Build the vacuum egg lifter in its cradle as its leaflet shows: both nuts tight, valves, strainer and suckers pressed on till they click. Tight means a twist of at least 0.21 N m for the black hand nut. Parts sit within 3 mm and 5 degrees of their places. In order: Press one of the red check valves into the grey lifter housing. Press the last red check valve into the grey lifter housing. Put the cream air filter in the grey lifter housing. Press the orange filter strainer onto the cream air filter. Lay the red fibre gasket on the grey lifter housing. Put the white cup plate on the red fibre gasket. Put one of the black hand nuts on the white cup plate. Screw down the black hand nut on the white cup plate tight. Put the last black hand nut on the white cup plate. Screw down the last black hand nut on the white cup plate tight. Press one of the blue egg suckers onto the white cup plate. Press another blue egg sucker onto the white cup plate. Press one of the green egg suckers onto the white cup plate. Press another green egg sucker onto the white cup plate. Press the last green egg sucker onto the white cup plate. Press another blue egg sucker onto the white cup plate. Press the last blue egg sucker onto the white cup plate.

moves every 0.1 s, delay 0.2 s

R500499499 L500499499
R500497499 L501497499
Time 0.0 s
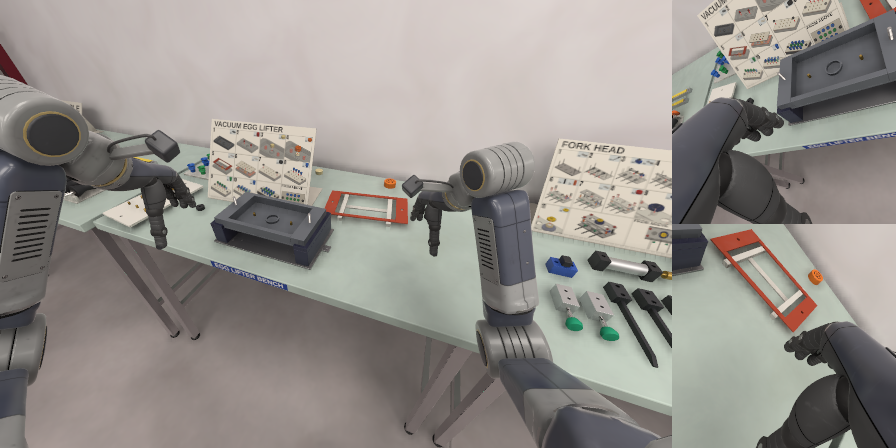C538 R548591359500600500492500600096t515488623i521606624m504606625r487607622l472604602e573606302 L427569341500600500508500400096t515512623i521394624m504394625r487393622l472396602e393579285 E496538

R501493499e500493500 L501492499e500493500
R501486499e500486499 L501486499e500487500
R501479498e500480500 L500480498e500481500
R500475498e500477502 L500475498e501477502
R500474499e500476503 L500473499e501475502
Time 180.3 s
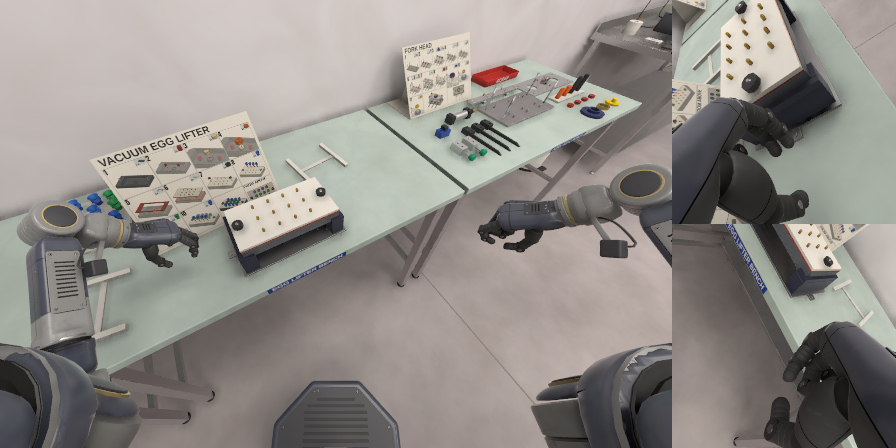C552 R590619330500600501409500541008t517530607i518563608m507543574r490540566l479539559e625578246 L400638329500600500419500442043t515482624i524424625m506424625r490460566l479461560e402617251 E500552

L472513474499512500500e488491491
L476510477500506500500
L486505486
L495501495500501501500
hold
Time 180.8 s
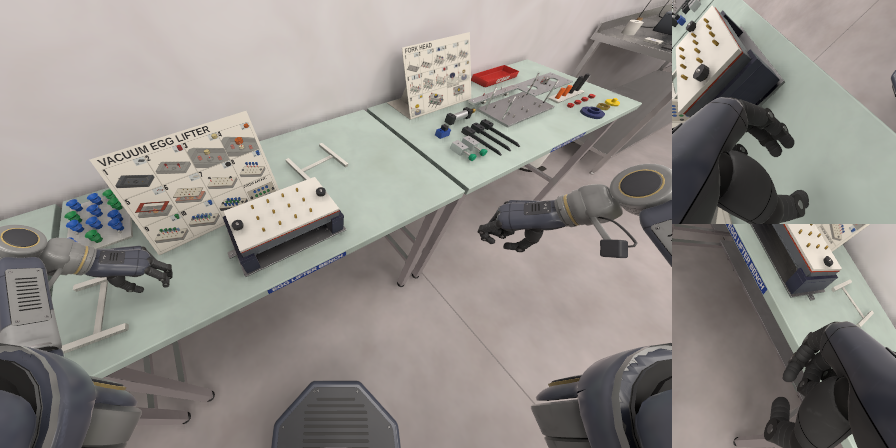C552 R590619330500600501409500541008t517530607i518563608m507543574r490540566l479539559e625578246 L385646315501600500407501463043t515482624i524424625m506424625r490460566l479461560e397613246 E500552

hold
hold
hold
L501499500
L502499501
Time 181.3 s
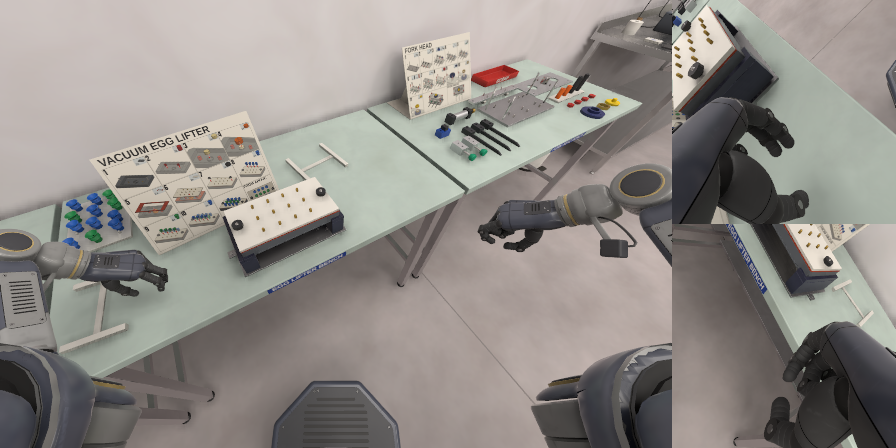C552 R590619330500600501409500541008t517530607i518563608m507543574r490540566l479539559e625578246 L384646314500600500407500464043t515482624i524424625m506424625r490460566l479461560e397613246 E500552

L502500500
hold
hold
hold
B503501501
B510504505
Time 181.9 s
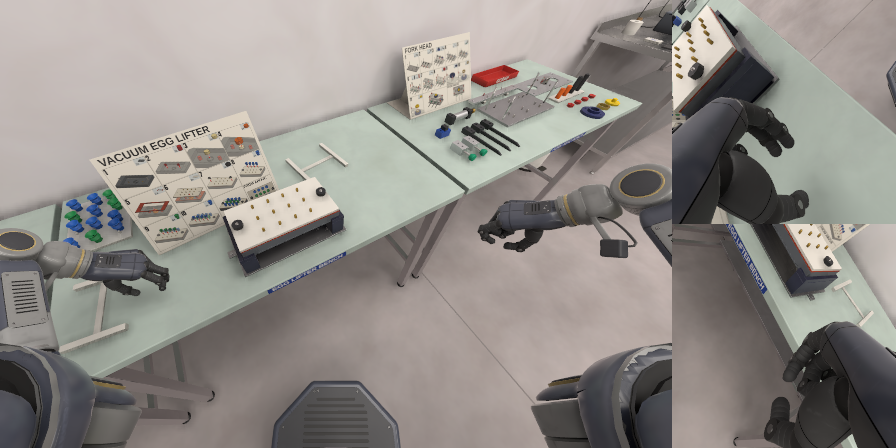C552 R590619330500600501409500541008t517530607i518563608m507543574r490540566l479539559e625578246 L384646314500600500407500464043t515482624i524424625m506424625r490460566l479461560e397613246 E500552

B520508509
B529511513
B537514517
B544517521
B550520524
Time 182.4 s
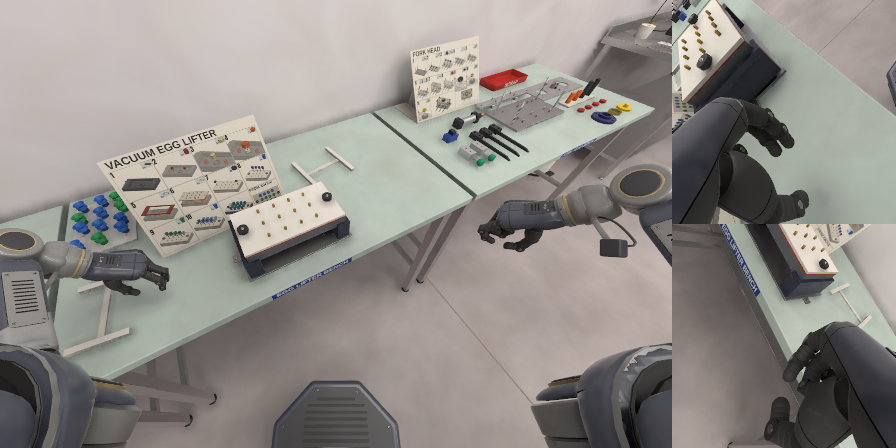C552 R589619330500600501409499541008t517530607i518563608m507543574r490540566l479539559e624578248 L384646315499600501407500464043t515482624i524424625m506424625r490460566l479461560e396613248 E500552

L499500500 B553522525
B556523526
B557523527
B557523527
B554522526
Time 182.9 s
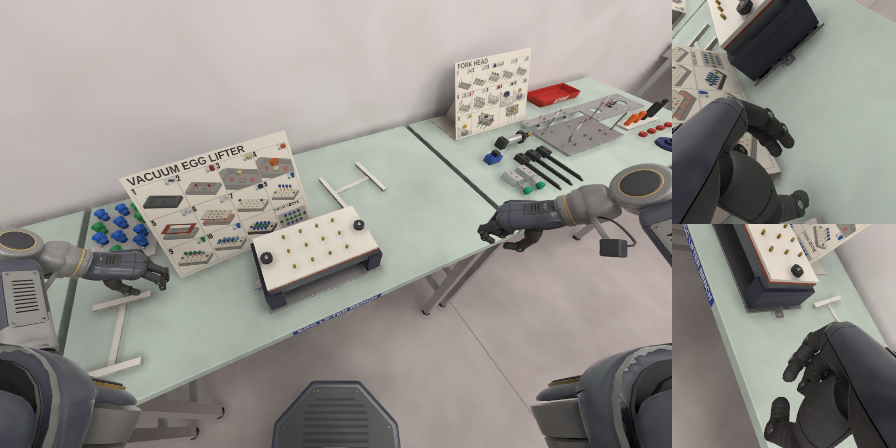C552 R590619330500600501409499541008t517530607i518563608m507543574r490540566l479539559e625578247 L384646314500600500407500464043t515482624i524424625m506424625r490460566l479461560e397613246 E500552

B551521524
B546518522
B539515519
B532512515
B524510511
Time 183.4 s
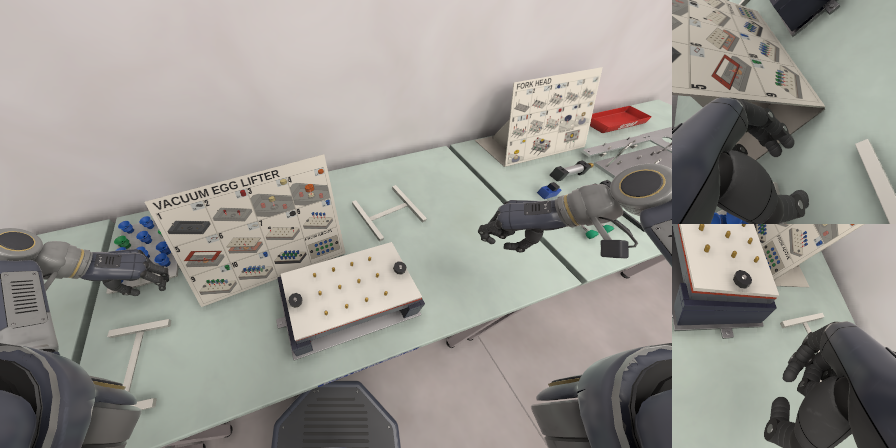C552 R590619329500600501409500541008t517530607i518563608m507543574r490540566l479539559e625578245 L384647314500600500407500464043t515482624i524424625m506424625r490460566l479461560e397613245 E500552

B514506507
hold
hold
hold
hold
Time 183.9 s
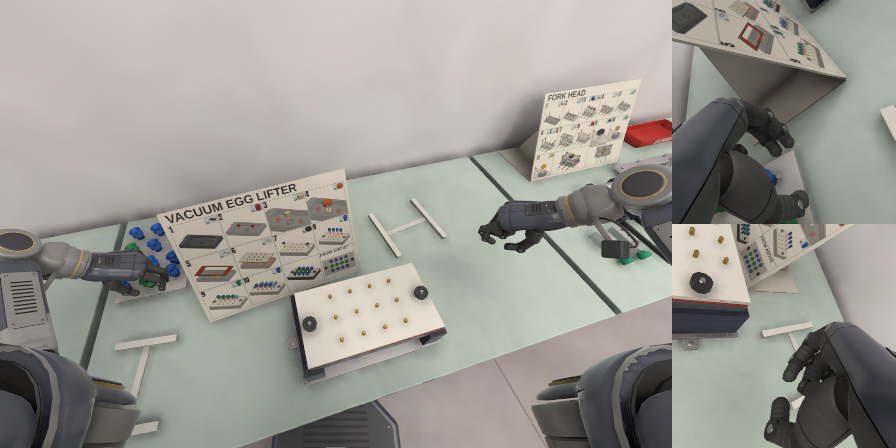C552 R590619329500600501409500541008t517530607i518563608m507543574r490540566l479539559e626578244 L385647313500600500407500464043t515482624i524424625m506424625r490460566l479461560e398613244 E500552

hold
hold
hold
hold
hold
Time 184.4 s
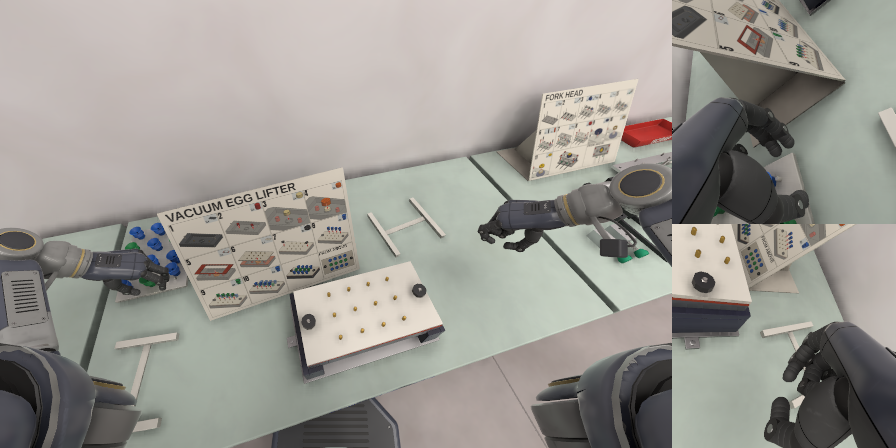C552 R590619330500600501409500541008t517530607i518563608m507543574r490540566l479539559e625578246 L384647314500600500407500464043t515482624i524424625m506424625r490460566l479461560e397613246 E500552

hold
L501497510
L501495523
L501494532
L501494535
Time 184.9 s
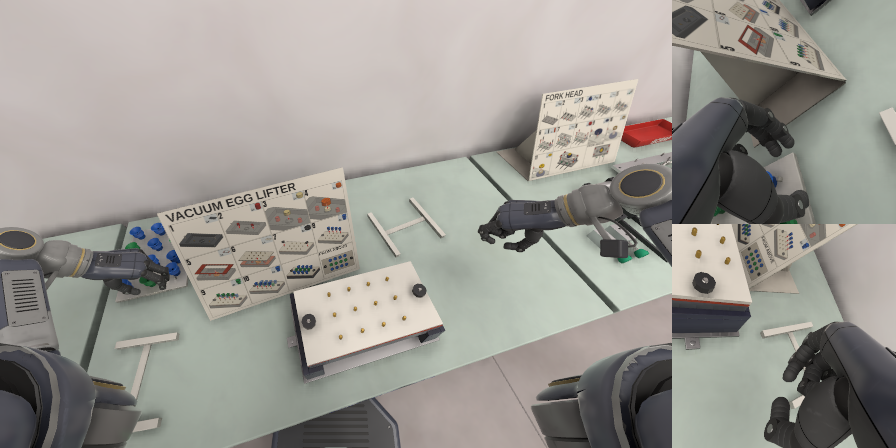C552 R590619330500600501409500541008t517530607i518563608m507543574r490540566l479539559e625578247 L384646316500600500407500464043t515482624i524424625m506424625r490460566l479461560e396612247 E500552

L501500531
L501507523
L501506512
L500501503
hold
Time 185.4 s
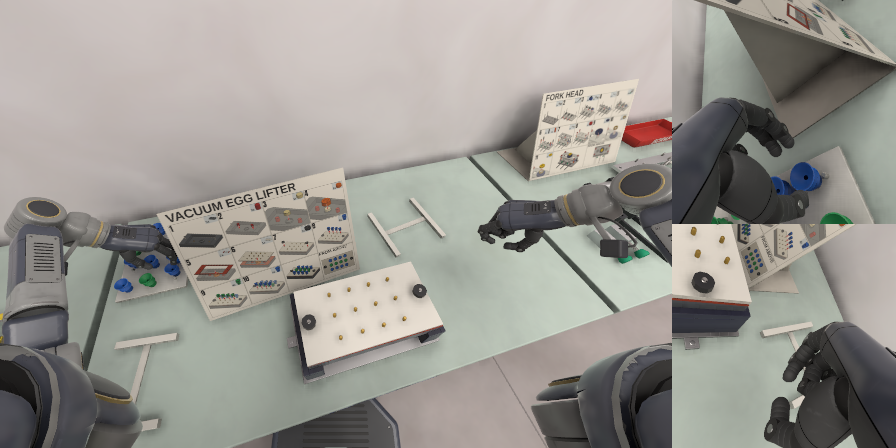C552 R590619330500600501409500541008t517530607i518563608m507543574r490540566l479539559e625578246 L385646332500600500407500464043t515482624i524424625m506424625r490460566l479461560e393606260 E500552

hold
L501511499
L501522499
L501525499
L500523499t500496500i500504500m500504500
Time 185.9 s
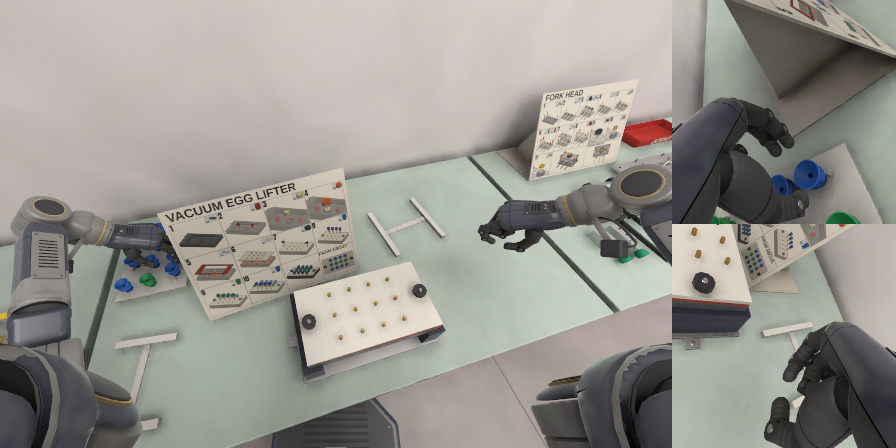C552 R590619330500600501409500541008t517530607i518563608m507543574r490540566l479539559e625578246 L385648334500600500407500463043t515482624i524424625m506424625r490460566l479461560e394606261 E500552

L500515498t500489500i500512500m500512500
L500506498t500489500i500512500m500512500
Lt500490500i500511500m500511500
Lt500498500m500502500
Lt500495499i499503499m500503499r500500499l500500499
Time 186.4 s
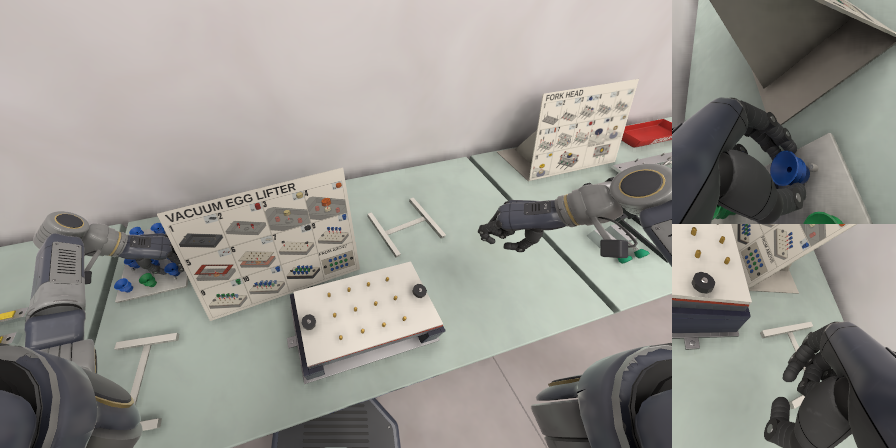C552 R590619330500600501409500541008t517530607i518563608m507543574r490540566l479539559e625578246 L385658333500600500407500464024t515473624i524434626m506434626r490460566l479461560e396609261 E500552

Lt501487496i498505498m500506497r500500497l500500497
Lt502483495i498506497m500507496l501500497
Lt501488496i499506498m500506497r500500497
L499492497r500500497l501499498e496496498
L497479492t501488497r500500497l500500498e493495494
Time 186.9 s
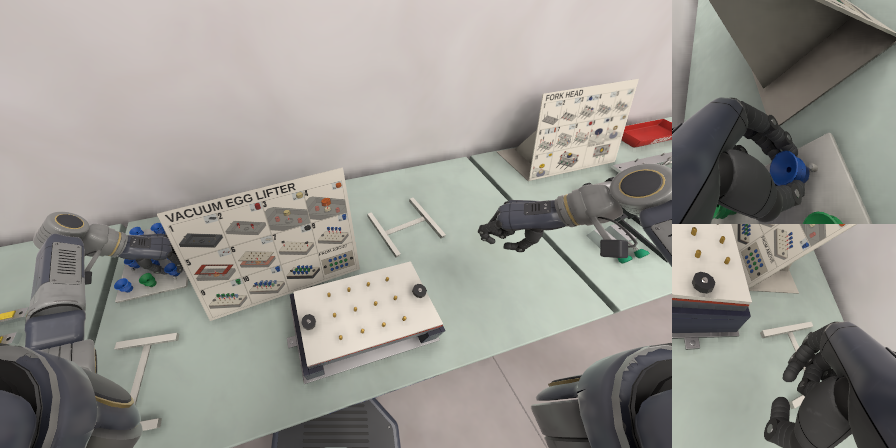C552 R590619330500600501409500541008t517530607i518563608m507543574r490540566l479539559e625578246 L385658333500600500407500464021t515472624i523436625m506436625r490460564l479461557e396609261 E500552

L496467485500501500500r500500497l500500498
L497459476500503500500t501487497r500500497l500500498
L501456471500503500500t501486496i499507498m500507497l500499498e491495480
L508456469500503500500t501484495i499508497m500508497r500499497l500499498e486490473
L517459468500504500500t501483495i499509497m500509497l500499498e484486470
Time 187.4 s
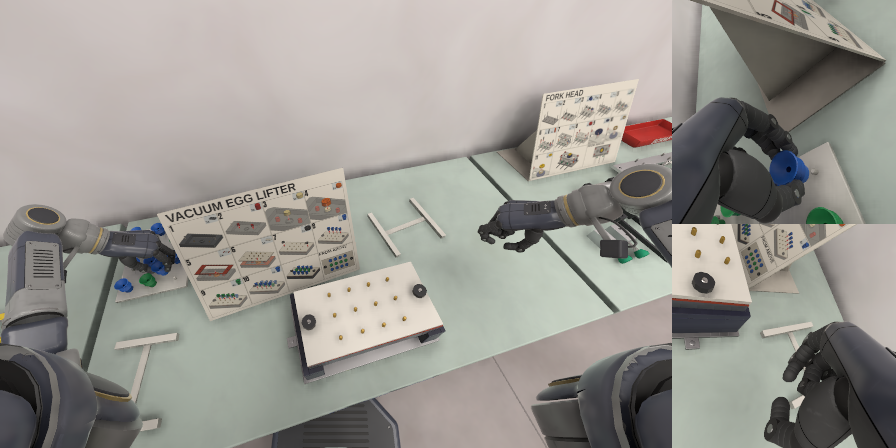C552 R590619330500600501409500541008t517530607i518563608m507543574r490540566l479539559e625578246 L384645327499600501406499466021t515472624i524436625m506436625r490460560l479460554e393607256 E500552

L525463469499505499500e485484469
L531467471499504499500t502483495r499499499l500499499e487482470
L537471473500504499500m499509496e488481471
L542475475500504499500e492485476
L546478477499504499500r500498499e498495486
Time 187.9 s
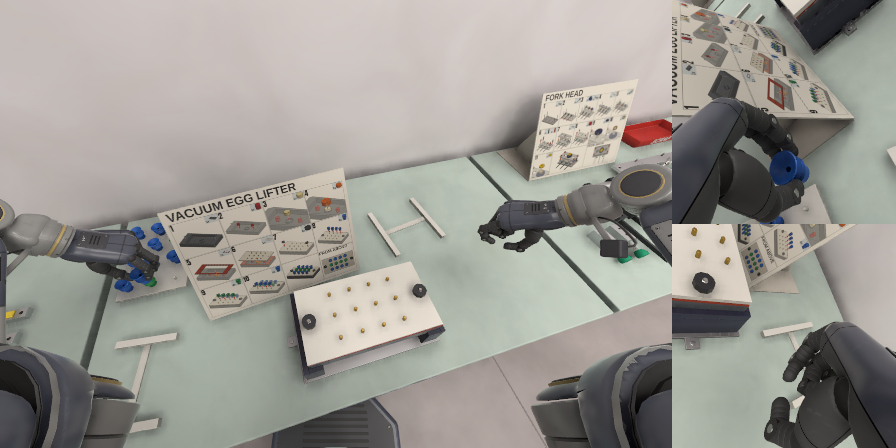C552 R590619330500600501409500541008t517530607i518563608m507543574r490540566l479539559e625578246 L394624311498600501404499472020t515472624i524437625m507436625r490459557l478459551e386601240 E500552

L548482480499504499500e503503495
L550486483500504498500e504505499
L551489485500504498500
L552492486500504499500
L553495489500504499500
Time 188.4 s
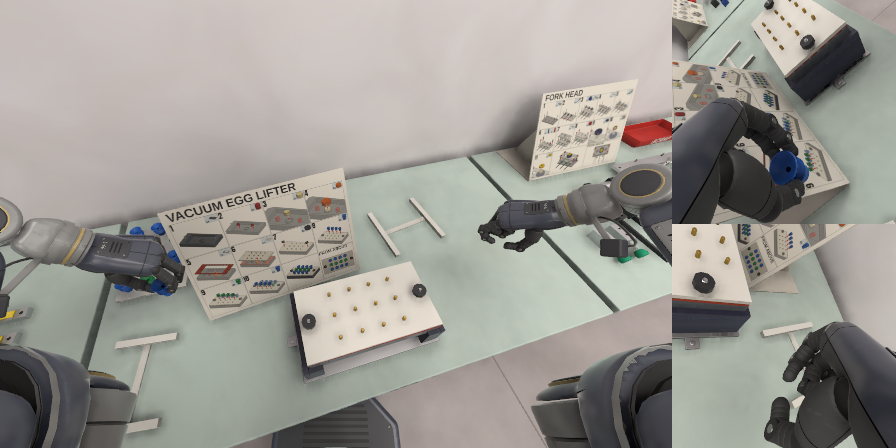C552 R590619330500600501409500541008t517530607i518563608m507543574r490540566l479539559e625578247 L419613300499600501402499480020t516472624i524437625m506436625r490457556l478458551e385598232 E500552

L553497491500504499500e500502521
L553500494500504500500e499500527
L553504497500504500500e501502534
L553507499500504499500e505504540
L553510502500504499500e509504544
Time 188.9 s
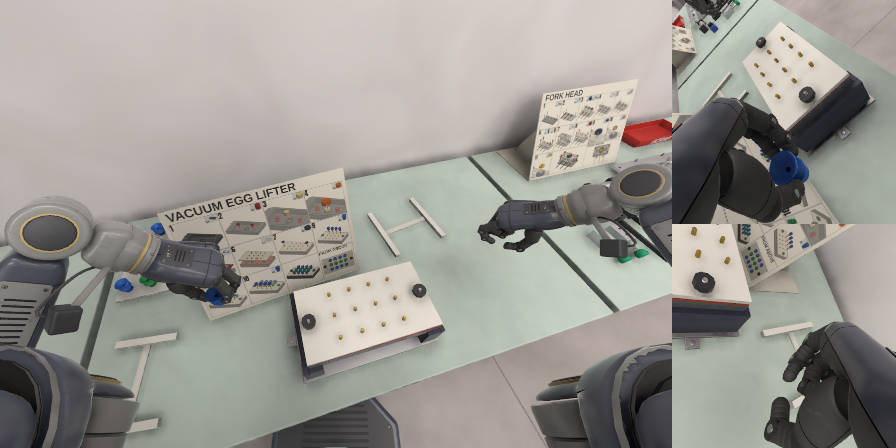C552 R590619330500600501409500541008t517530607i518563608m507543574r490540566l479539559e625578247 L447611296499600501401499487020t516472624i524437625m506436625r490457556l478458551e386600242 E500552

L552512506500504499500e517510546
L550516509501503499500e524512544
L548520512501503499500
L545522516501503499500
L540524519501502500500
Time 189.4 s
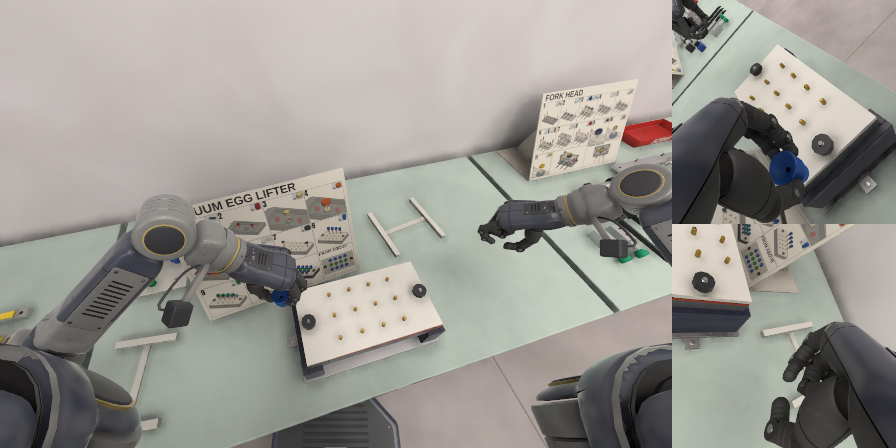C552 R590619330500600501409500541008t517530607i518563608m507543574r490540566l479539559e625578246 L476617298499600500400499495020t516472624i524437625m506436625r490457556l478458551e392603266 E500552

L533525520
L522519516
L509509507501500499500
L500502501
hold
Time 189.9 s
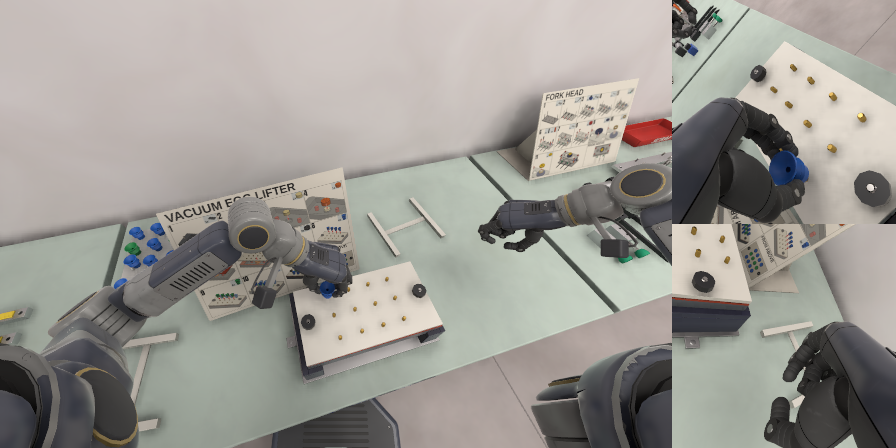C552 R589619330500600501409500541008t517530607i518563608m507543574r490540566l479539559e625578246 L496629307499600500400499498020t516472624i524437625m506436625r490457556l478458551e404606281 E500552

L498500500
L498500501
L497500502
L496500502
hold
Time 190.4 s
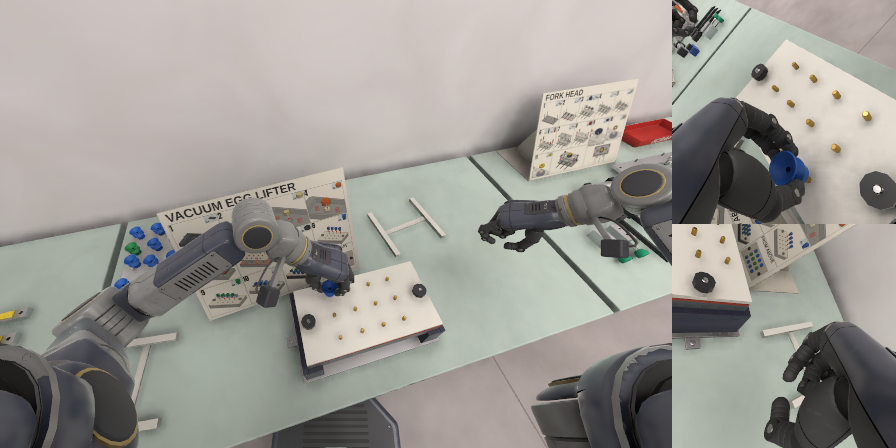C552 R590619330500600501409499541008t517530607i518563608m507543574r490540566l479539559e625578246 L496629308499600501400500498020t516472624i524437625m506436625r490457556l478458551e405606281 E500552

L499502499
L499505499
L499508499
L499509499
L499510498
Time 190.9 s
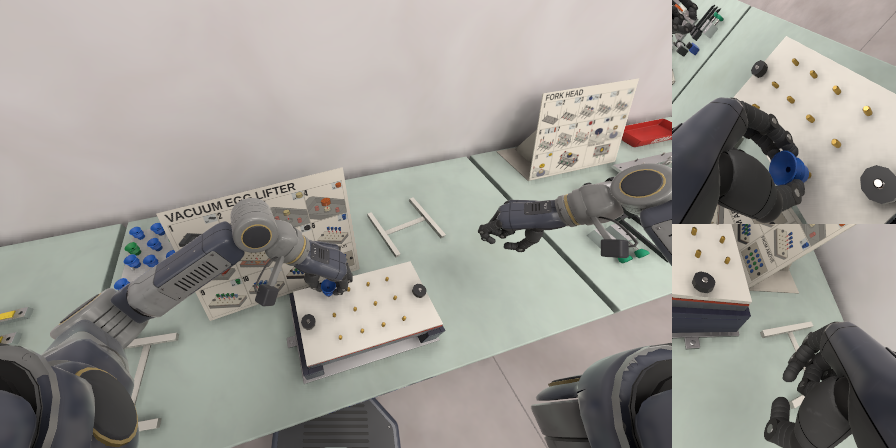C552 R590619330500600501409499541008t517530607i518563608m507543574r490540566l479539559e625578246 L495631309499600501400499498020t516472624i524437625m506436625r490457556l478458551e404607280 E500552

L499512498
L499508500
L499504500t500482494i498507498m500507497
hold
hold
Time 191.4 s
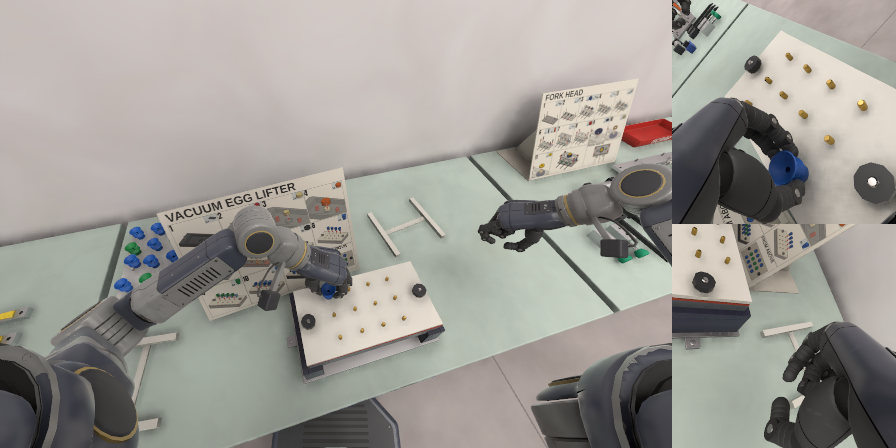C552 R590619330500600501409499541008t517530607i518563608m507543574r490540566l479539559e625578247 L495634308500600501400500498020t516472624i524437625m506437624r490457556l478458551e405609278 E500552

hold
L499501501
L499498501
hold
hold
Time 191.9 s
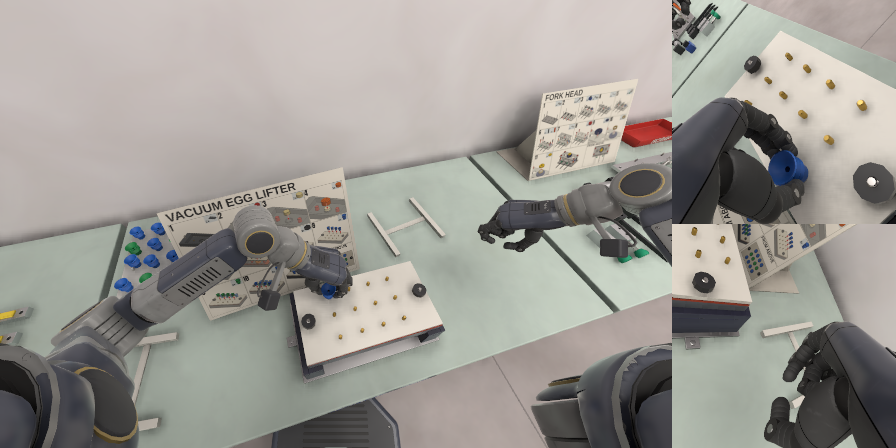C552 R590619330500600501409499541008t517530607i518563608m507543574r490540566l479539559e625578247 L495634308500600501400500498020t516471623i524437625m506436624r490457556l478458551e405609278 E500552

Lt500487496i499506498m500506498
Lt500496499i500502499m500502499
Lt500501500i500499500m500499500
Lt500502500i500498500m500498500
Lt500503500i500497500m500497500
Lt499504500i500496500m500496500
Lt499506500i500492500m500493500r500502504l501502502
Ll500501503
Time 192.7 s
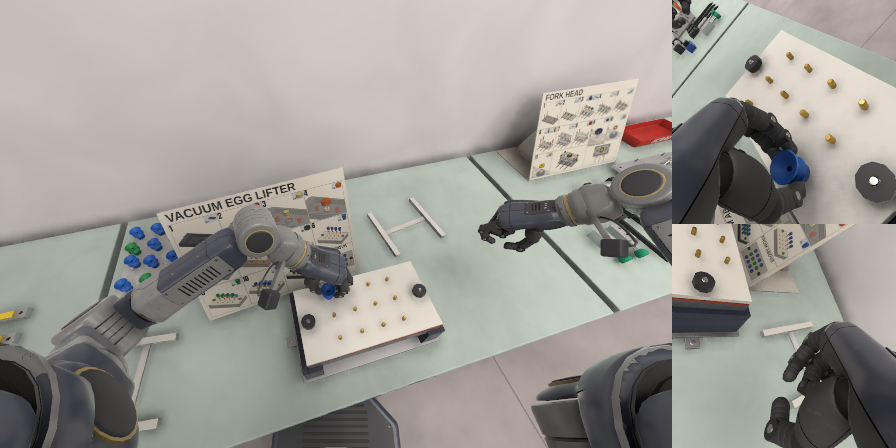C552 R590619330500600501409500541008t517530607i518563608m507543574r490540566l479539559e625578246 L495634309499600501400499498027t516475624i524433625m506433625r490457556l478458551e405609278 E500552

Lt500503501m500496501r500502507l500502506
Lt500501501r500500504l500501504
L498498498r500500502l500500502
L496488497r500500502l501500502
L490477495t500502500i500499501m500498500e492489505
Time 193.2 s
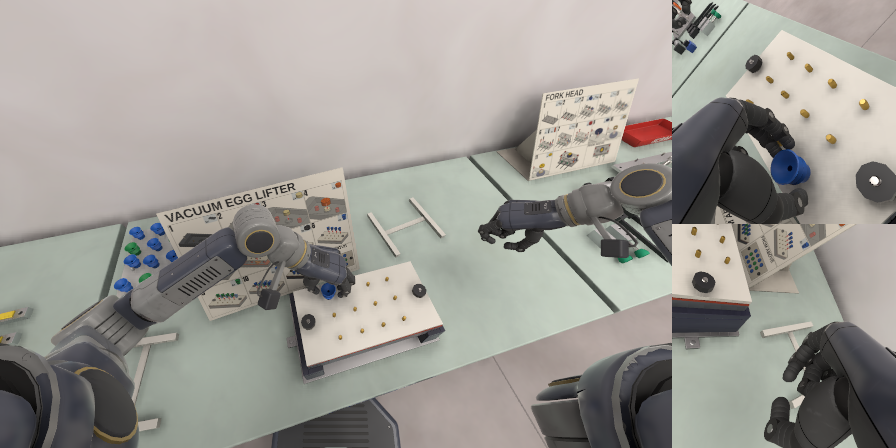C552 R590619330500600501409499541008t517530607i518563608m507543574r490540566l479539559e625578246 L495634309499600501400499498039t515480624i524426625m506426625r490459562l478461556e405609278 E500552

L475477488500498500500r500500502e482491489
L460481482500496500500i500499500r500500502l500500501
L451484481499495500500l500500501
L449485484499493500500
L448486488500493500500
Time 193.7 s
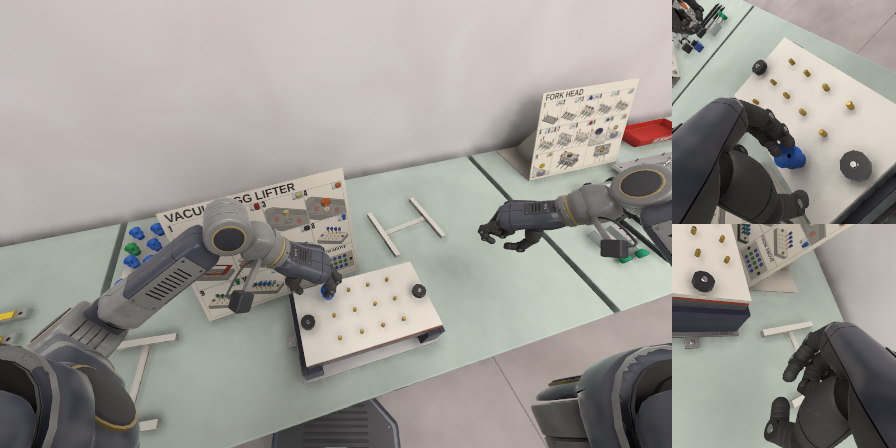C552 R589619330500600501409499541008t517530607i518563608m507543574r490540566l479539559e625578246 L482624303500600501400500494042t515482624i524425626m506424626r490459565l479461559e395606267 E500552

L447487491500493500500
L447488495499493500500e487492456
L447488497499493501500
L445489500499492501500
L445491503500492500500
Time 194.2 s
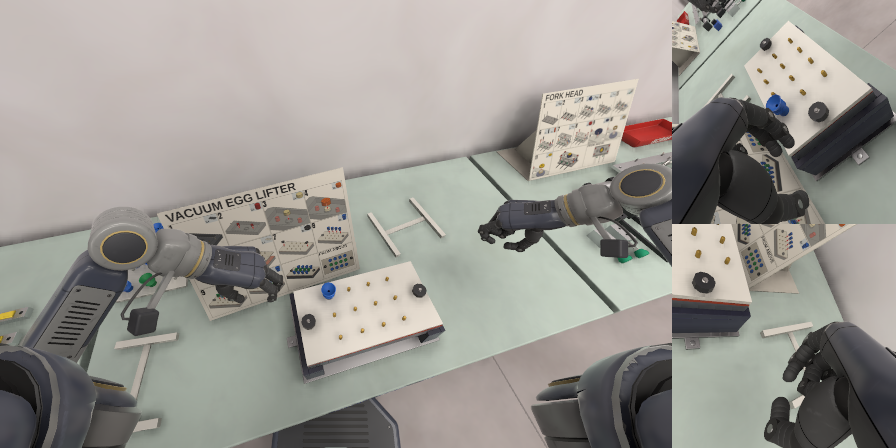C552 R590619330500600501409499541008t517530607i518563608m507543574r490540566l479539559e625578247 L457617298500600501402501482043t515482624i524424625m506424626r490459566l479461559e389605245 E500552

L446492506500493500500
L446493508499493501500e493487486
L446495510499493501500e492486491
L447497512500492501500e493488495
L448498515500492500500e492489501
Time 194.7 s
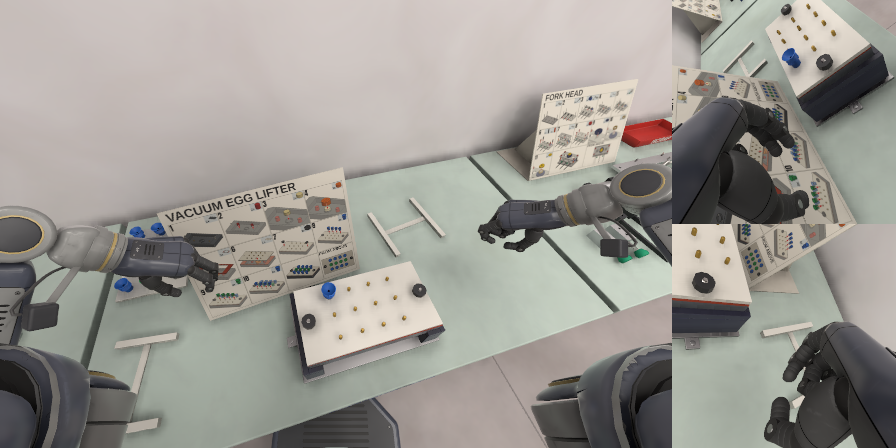C552 R590619330500600501409499541008t517530607i518563608m507543574r490540566l479539559e625578247 L425612301500600500406500466043t515482624i524424625m506424626r490459566l479461559e386599231 E500552

L449500517500493500500e491488505
L450503520500493501500e492489510
L451505522500492501500e492488513
L454508525500492501500e492488516
L457512528501493501500e493490521
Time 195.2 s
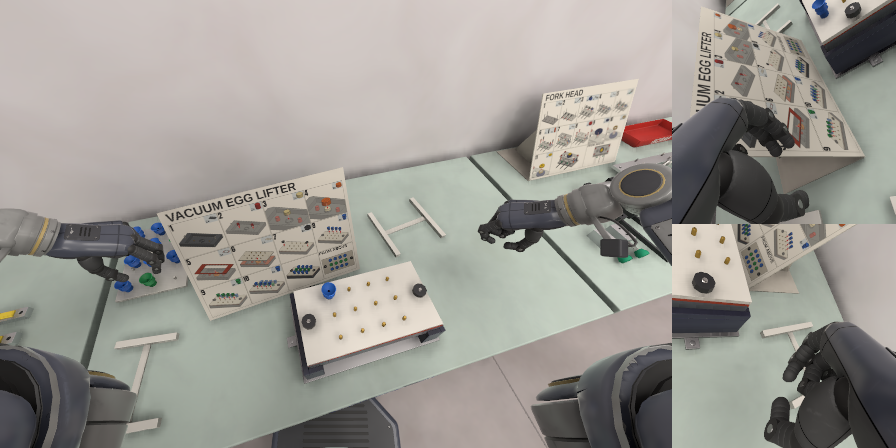C552 R590619330500600501409500541008t517530607i518563608m507543574r490540566l479539559e625578247 L400612309500600500411500455043t515482624i524424625m506424626r490459566l479461559e383594233 E500552

L462518531501493501500e495493524
L467523534501492501500e497495527
L477530535500492501500e501500528
L489536535500493501500e505505527
L502541532501494501500e508511523
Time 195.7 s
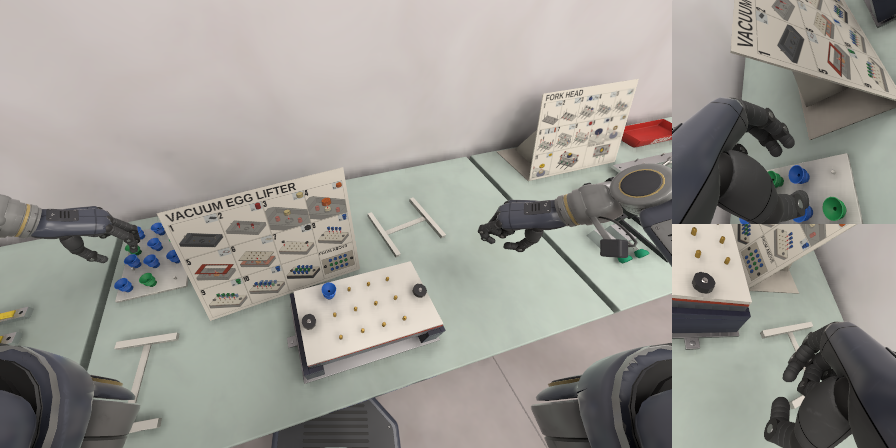C552 R590619330500600501409500541008t517530607i518563608m507543574r490540566l479539559e625578246 L377620325500600500418500442043t515482624i524424625m506424626r490459566l479461559e379589244 E500552

L512543528501495501500
L519540523501497501500
L520533517
L514519508
hold
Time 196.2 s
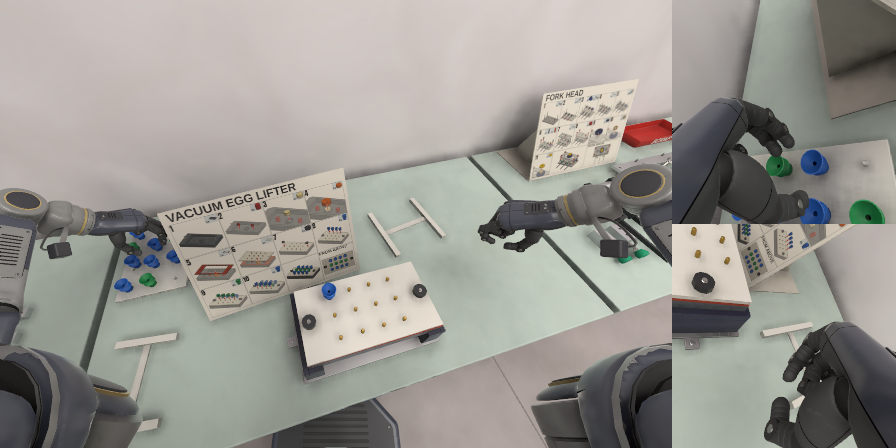C552 R590619330500600501409500541008t517530607i518563608m507543574r490540566l479539559e625578246 L378641341500600500424500434043t515482624i524424625m506424626r490459566l479461559e384595256 E500552

L501500499
L500500499500500500500
hold
L501501500
L501509499
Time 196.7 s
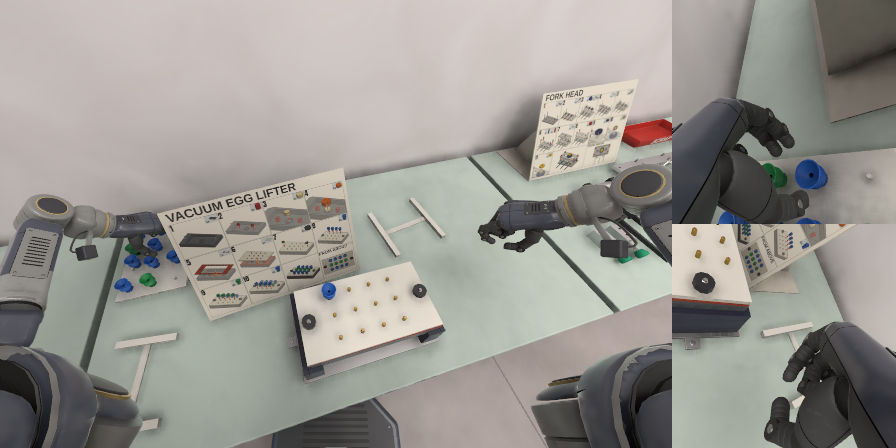C552 R590619330500600501409500541008t517530607i518563608m507543574r490540566l479539559e625578246 L381646344500600500425500434043t515482624i524424625m506424626r490459566l479461559e385597257 E500552

L502519498
L501524498500499500500
L500523499t500495500i500504500m500505500e504505502
L500515499t500488500i500512500m500513500
L500506499t500488500i500512500m500513500
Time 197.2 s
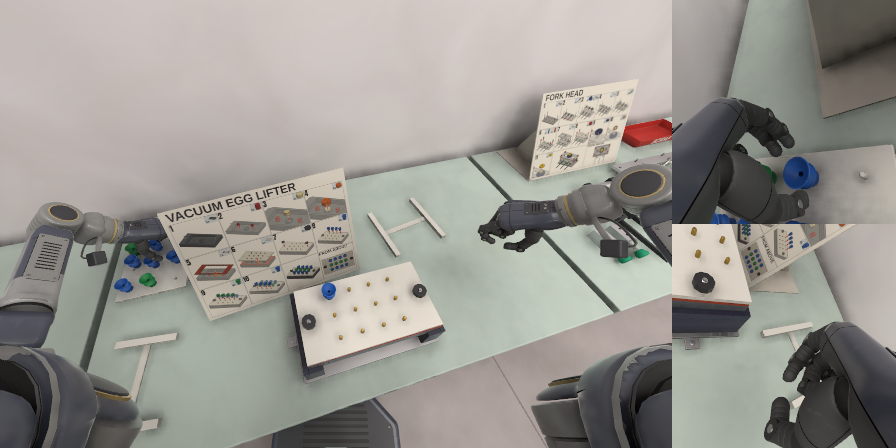C552 R590619330500600501409500541008t517530607i518563608m507543574r490540566l479539559e625578246 L382655344500600500425500434042t515482624i524424625m506424626r490459566l479461559e388600258 E500552

Li500509500m500505500
Lt500495498i499501499m500502498
Lt501488496i499503498m500505497r500500497l500500498
Lt502483494i498507497m500508496l501500497
L501497500t501484495r500500497
